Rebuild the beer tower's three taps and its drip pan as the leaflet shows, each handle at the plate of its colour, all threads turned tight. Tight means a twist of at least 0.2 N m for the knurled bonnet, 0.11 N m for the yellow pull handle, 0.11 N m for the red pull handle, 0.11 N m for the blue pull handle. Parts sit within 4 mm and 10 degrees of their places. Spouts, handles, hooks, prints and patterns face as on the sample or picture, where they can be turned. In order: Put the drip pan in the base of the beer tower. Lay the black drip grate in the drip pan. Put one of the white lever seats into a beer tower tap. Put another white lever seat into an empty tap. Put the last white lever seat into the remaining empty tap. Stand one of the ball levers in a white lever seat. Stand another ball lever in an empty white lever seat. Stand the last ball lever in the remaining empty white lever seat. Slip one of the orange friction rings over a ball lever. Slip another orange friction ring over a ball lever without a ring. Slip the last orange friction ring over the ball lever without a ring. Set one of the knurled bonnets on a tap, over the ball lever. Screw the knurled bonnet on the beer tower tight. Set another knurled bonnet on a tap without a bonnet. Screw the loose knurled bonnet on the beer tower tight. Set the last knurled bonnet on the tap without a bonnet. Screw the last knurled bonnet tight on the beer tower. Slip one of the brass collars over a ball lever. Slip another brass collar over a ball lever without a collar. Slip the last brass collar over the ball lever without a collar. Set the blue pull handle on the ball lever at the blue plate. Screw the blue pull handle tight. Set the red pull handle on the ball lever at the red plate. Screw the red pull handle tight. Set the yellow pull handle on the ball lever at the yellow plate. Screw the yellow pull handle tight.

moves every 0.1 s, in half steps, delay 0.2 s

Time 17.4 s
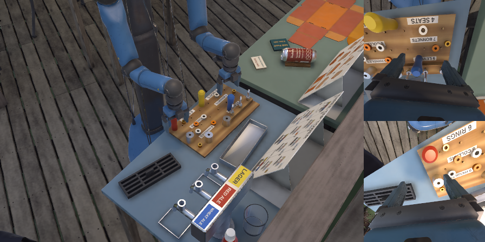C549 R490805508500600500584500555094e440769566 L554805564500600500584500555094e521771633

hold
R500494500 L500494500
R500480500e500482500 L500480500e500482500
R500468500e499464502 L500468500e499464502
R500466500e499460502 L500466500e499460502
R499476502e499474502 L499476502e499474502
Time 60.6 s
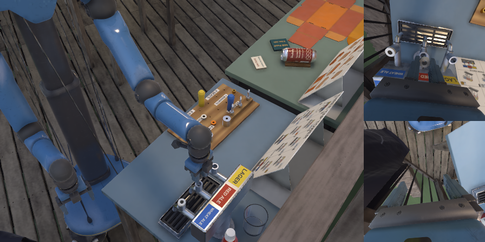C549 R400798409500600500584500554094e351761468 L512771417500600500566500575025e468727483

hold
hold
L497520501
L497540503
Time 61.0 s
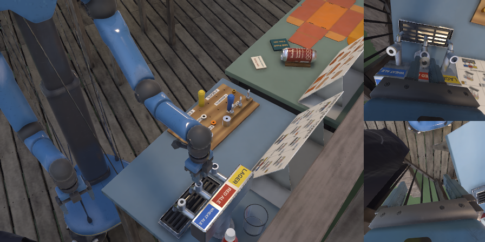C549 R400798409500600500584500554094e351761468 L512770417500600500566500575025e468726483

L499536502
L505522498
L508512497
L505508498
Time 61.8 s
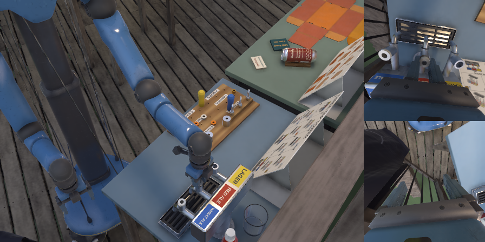C549 R400798409500600500584500554094e351761468 L513779417500600500567500575025e468727483

L499512502501500498512
L499510502
hold
hold
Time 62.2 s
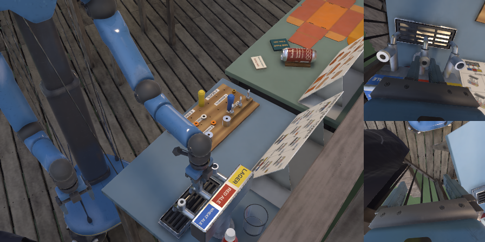C549 R400798409500600500584500554094e351761468 L513780417500600500566500575025e468727483

L500498500
L500486500
L500472500
L498458505
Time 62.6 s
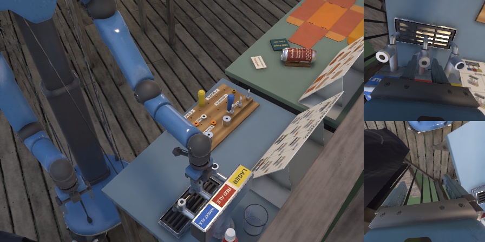C549 R400798409500600500584500554094e351761468 L513780417500600500566500575037e468727483

L496454514
L493472530500498500500
L491496544500496500500
L487526562500494500500
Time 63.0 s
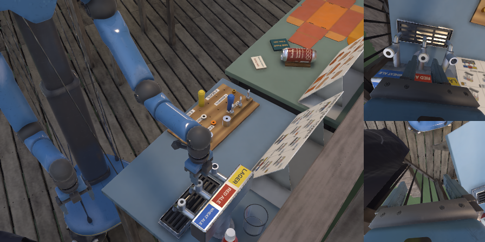C549 R400798409500600500584500554094e351761468 L512772419500600500567500575037e468728484

L487548578498494499500
L489558587496492498500
L492558591496490498500
L498556593495490498500
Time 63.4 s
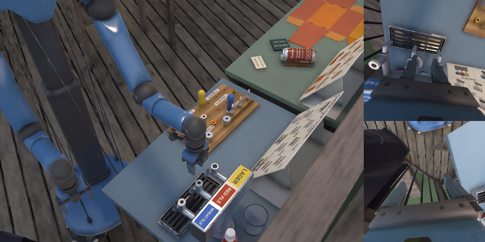C549 R400798409500600500584500554094e351761468 L510778434501600499563500578037e464740494

L503550596495490498500
L509544598495488498500
L515538599494486499500
L520532603496486500500
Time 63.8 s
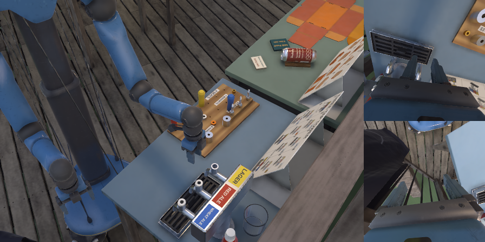C549 R400798409500600500584500554094e351761468 L510790455503600494557503582037e456753512

L521528604498488499500
L521528604502488501500
L521528604505488502500
L519528605507488503500
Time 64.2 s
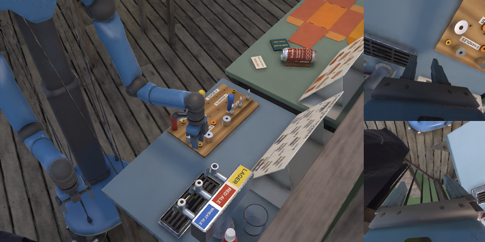C549 R400798409500600500584500554094e351761468 L514797477504600491548505588037e450760526

L519530605507490503500
L517532604507492503500
L515532603507492503500
L514536605505492502500
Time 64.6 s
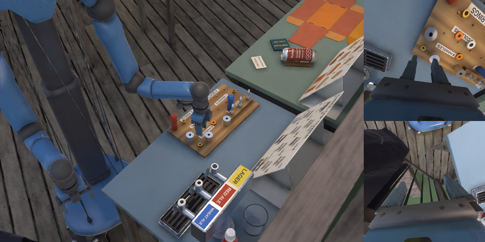C549 R400798409500600500584500554094e351761468 L518804501502600496541503591037e446762535

L513536602504492502500
L512538600504494502500
L510538594503496499500
L508530576503496499500
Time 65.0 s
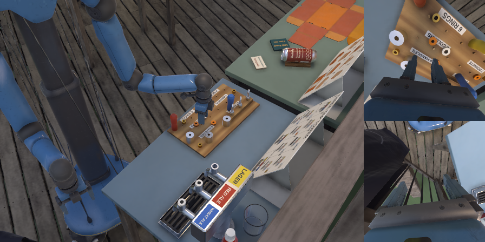C549 R400798409500600500584500554094e351761468 L521811521500600499535501594037e444763540

L506522551
L505510524
L501502507500500500500
hold
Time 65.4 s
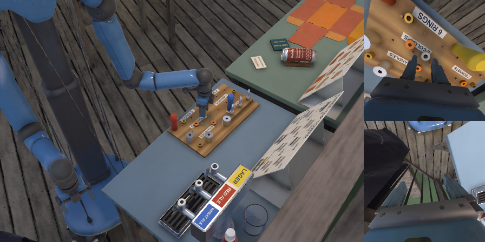C549 R400798409500600500584500554094e351761468 L523818538500600500533500594037e443763543

hold
hold
hold
L500524500
L502548501
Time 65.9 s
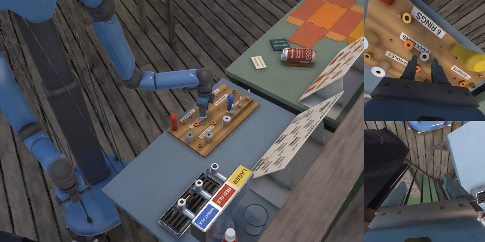C549 R400798409500600500584500554094e351761468 L523818538500600500533500594037e443763543

L500542500
L500524500
hold
L500502500
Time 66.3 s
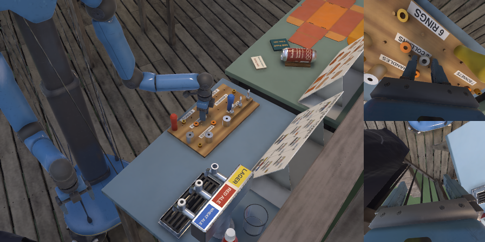C549 R400798409500600500584500554094e351761468 L523826538500600500533500594037e444763543

hold
L500500500500500500485
hold
hold
hold
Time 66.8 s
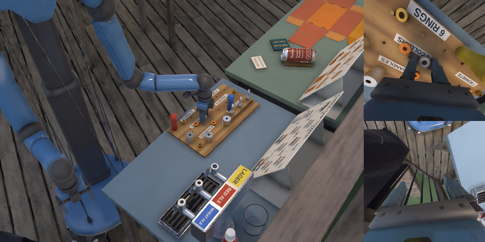C549 R400798409500600500584500554094e351761468 L523827538500600500533500594037e444763543

hold
hold
L500488500
L500470500
L500454491
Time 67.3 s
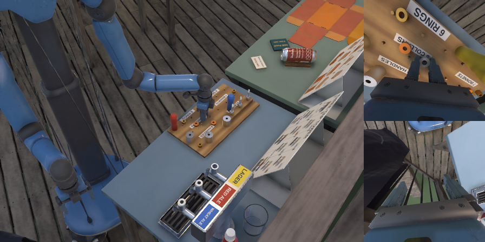C549 R400798409500600500584500554094e351761468 L523826538500600500533500594026e444763543

L501442474
L504438451
L509440427
L509448412
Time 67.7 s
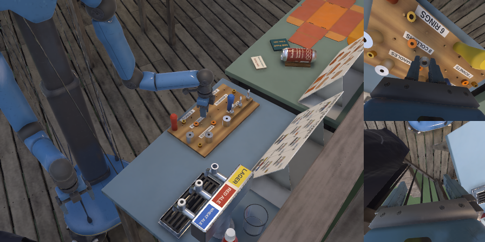C549 R400798409500600500584500554094e351761468 L524816534500600500533500594026e444763543

L510454408
L513456407
L516458406
L518462405
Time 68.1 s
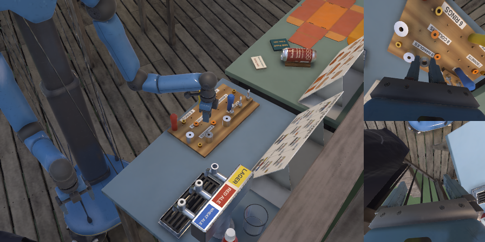C549 R400798409500600500584500554094e351761468 L525806518500600500533499594026e449762538

L518462405
L517462403
L516462402
L515462404
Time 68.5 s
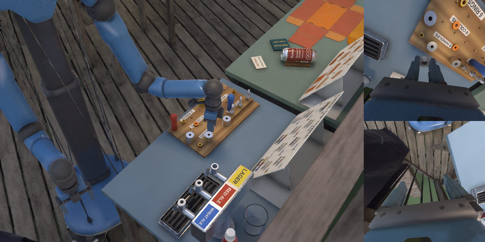C549 R400798409500600500584500554094e351761468 L530796494500600500533500594026e459757529

L512462405
L508460405
L501458406
L496456406
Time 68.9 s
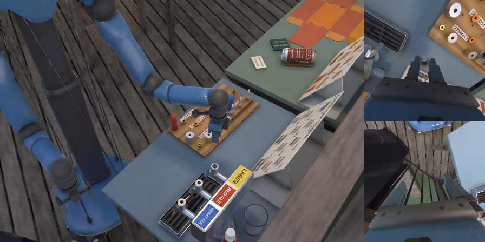C549 R400798409500600500584500554094e351761468 L533788473500600500533500594026e468750517

L492454406
L488454409
L485454412
L483462425
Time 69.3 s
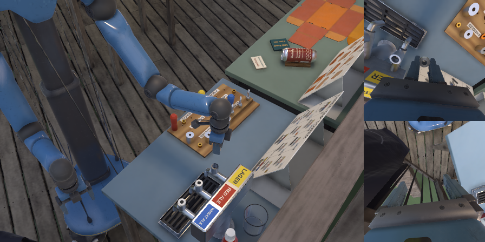C549 R400798409500600500584500554094e351761468 L532778452500600500533500594026e473741504

L486472443
L491484465
L495494487
L498498499
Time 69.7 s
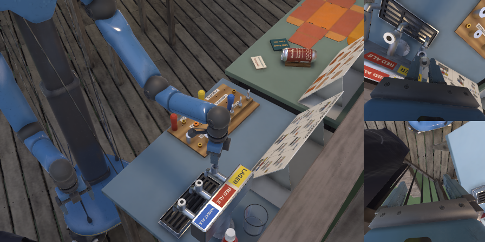C549 R400798409500600500584500554094e351761468 L529771438500600500533500594026e475732494

hold
hold
L499522502
L497540503
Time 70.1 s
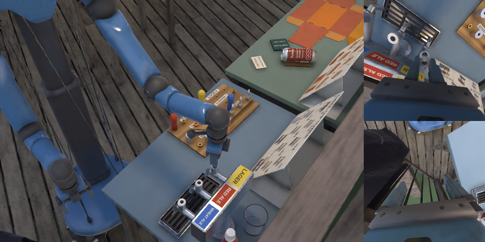C549 R400798409500600500584500554094e351761468 L528770436500600500533500594026e475731493

L499536502
L506522501
L507514499
L504508500
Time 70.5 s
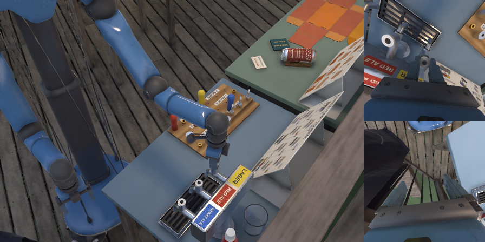C549 R400798409500600500584500554094e351761468 L528777436500600500533500594026e474733494

L504506500
hold
hold
hold
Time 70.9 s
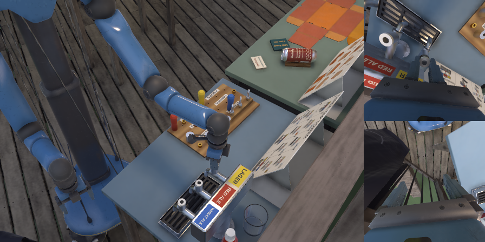C549 R400798409500600500584500554094e351761468 L529778436500600500533500594026e475732493

L500500500
L496494500
hold
L500500500
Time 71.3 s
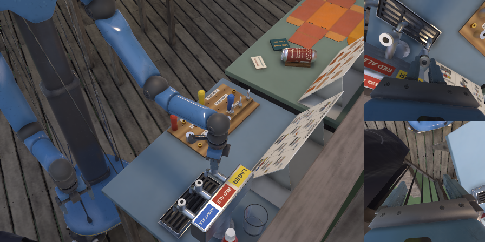C549 R400798409500600500584500554094e351762468 L529778436500600500533500594026e475732493

L502506501
L504506500
hold
L503506499
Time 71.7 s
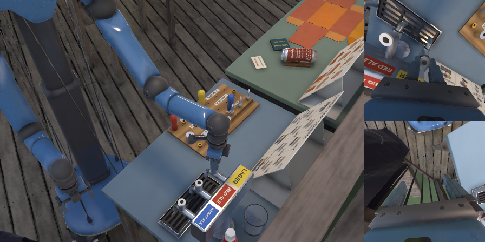C549 R400798409500600500584500554094e351761468 L529778436500600500533500594025e475732493

hold
hold
L499500502
L497496501
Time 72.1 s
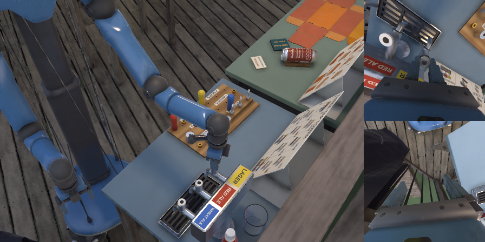C549 R400798409500600500584500554094e351761468 L529778436500600500533500594025e475732493

hold
L500500500
L502504501
L502504501
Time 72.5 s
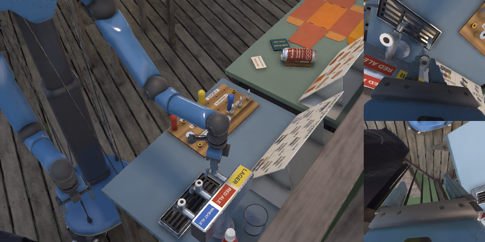C549 R401798409500600500584500554094e351762468 L528778436500600500533500594025e474733494

L502506501
hold
hold
L502492501
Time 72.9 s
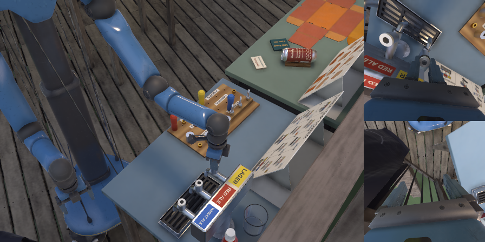C549 R400798409500600500584500554094e351761468 L528778436500600500533500594025e475732493

L502480501
L503470499
L500470500
hold
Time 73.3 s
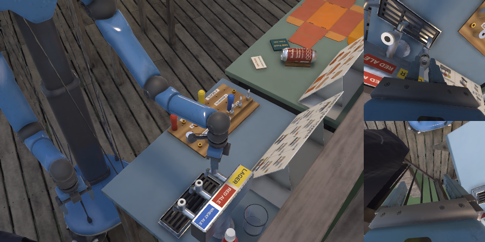C549 R400798409500600500584500554094e351762468 L529776436500600500533500594025e475732493

L497494501
hold
hold
hold
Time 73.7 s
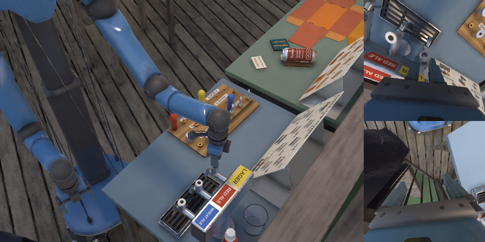C549 R400798409500600500584500554094e351761468 L529772436500600500533500594025e475731493

hold
L495512502500500509500
L490526502501500518500
L497526503501500513500
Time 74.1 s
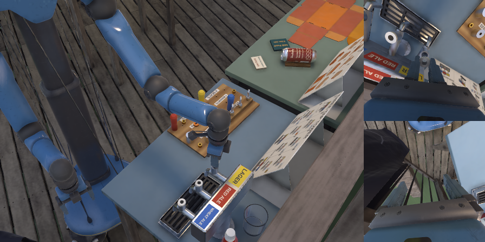C549 R400798409500600500584500554094e351761468 L529773436499600500533500594025e475731493

L504518500
L507512499
L504508500
L502504501
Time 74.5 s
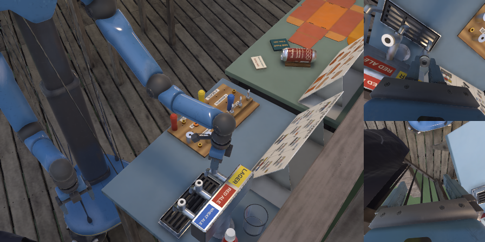C549 R400798409500600500584500554094e351761468 L528778436491600500533503594025e478729492

hold
hold
hold
L500506500
L497512501500500500512
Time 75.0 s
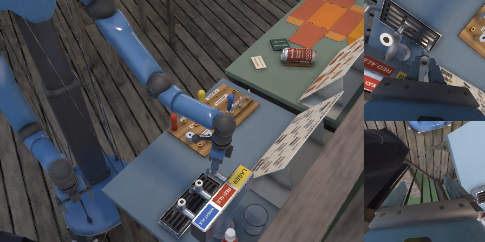C549 R400798409500600500584500554094e351761468 L529779436491600500533503594025e478728492

L497510501
hold
hold
hold
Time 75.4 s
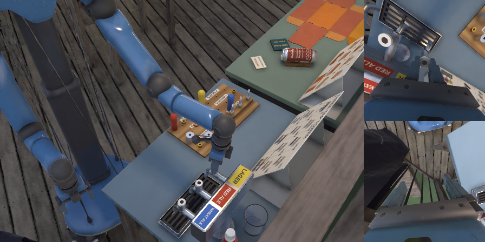C549 R400798409500600500584500554094e351761468 L529780436491600500533503594025e478729493

hold
L500496500
L500486500
L499476502
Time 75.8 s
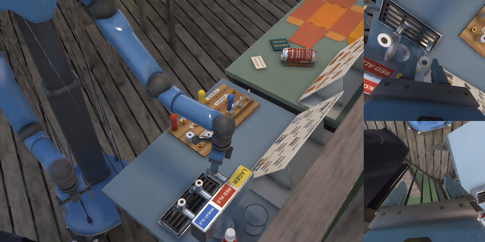C549 R400798409500600500584500554094e351761468 L529781436491600500533503594037e478729493

L503470508
L509472519
L522484543
L534500566500500500485
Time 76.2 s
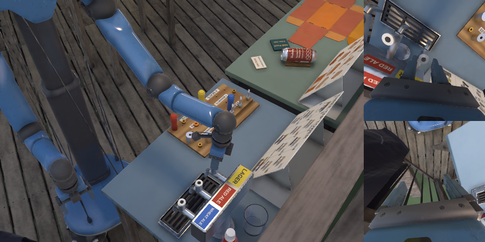C549 R400798409500600500584500554094e351761468 L529776437491600500533503594037e478729493

L542512582501500498500
L546520593
L544522597501500498500
L542524598
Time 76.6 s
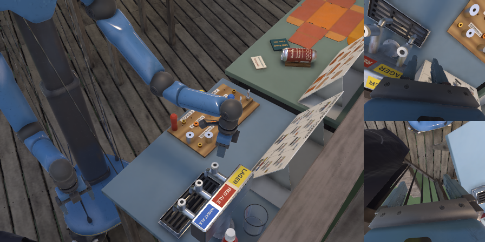C549 R400798409500600500584500554094e351761468 L537776452492600500533502594033e480733500

L539526599501500498500
L536526600500500496500
L532526600500500496500
L529526601500500496500
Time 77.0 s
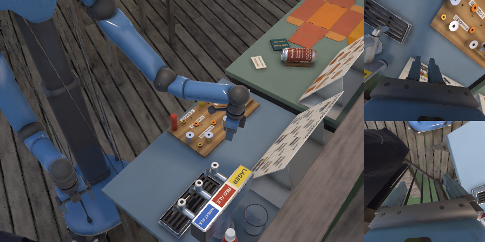C549 R400798409500600500584500554094e351761468 L546782474493600500533502594022e482738511

L529524601
L529524601502500496500
L529526601502500496500
L528526603
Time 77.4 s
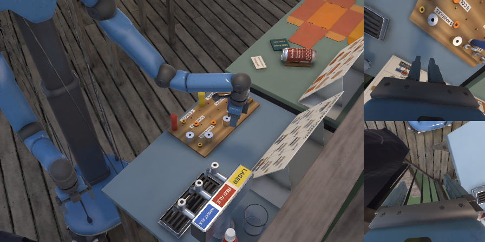C549 R400798409500600500584500554094e351761468 L553787496496600500533502594022e481743522

L528524603499500497500
L527524600500500496500
L529524601
L529524601501500498500
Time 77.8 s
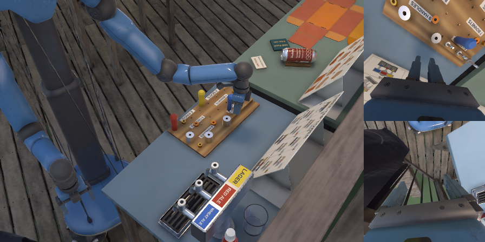C549 R400798409500600500584500554094e351761468 L559793519498600499533501594022e482745532

L530524599
L531522593501500498500
L524518574
L516512551
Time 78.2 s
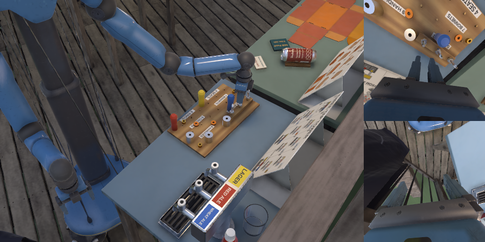C549 R400798409500600500584500554094e351761468 L566799541499600500533501594022e486743542

L508506526
L501500507
hold
hold
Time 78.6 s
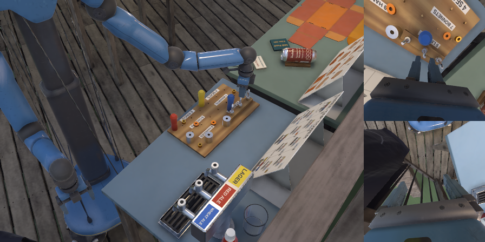C549 R400798409500600500584500554094e351761468 L569801551500600500533500594022e489740547

hold
hold
L501528503
L501552503
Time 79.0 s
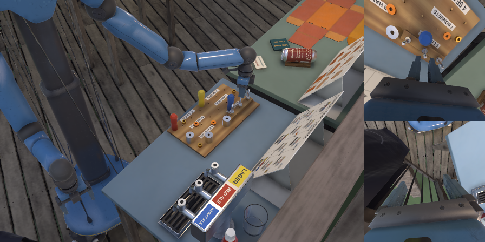C549 R400798409500600500584500554094e351761468 L569801550500600500533500594022e489740547

L500546500
L500526500
L498512499
hold
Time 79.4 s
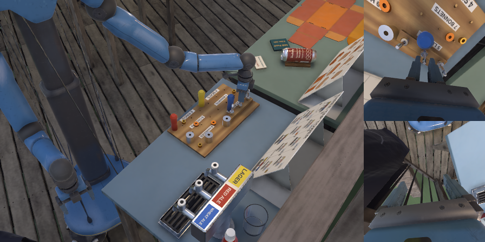C549 R400798409500600500584500554094e351761468 L569810551500600500533500594022e490739547

hold
L500498500500500500485
hold
hold
